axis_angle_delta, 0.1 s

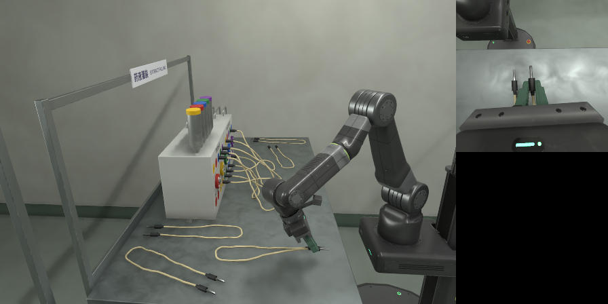R 417 269 51, -50 -4 -86, -8 100 0, 13. Base. Camera 547 1106 686, 14 -92 -36, -99 -13 -5

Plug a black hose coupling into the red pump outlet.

position: 0.6 -1.3 4.0; rotation: -0.01 -0.58 -0.81 8.6; gripper: 0.0
base: 0.0 0.0 0.0
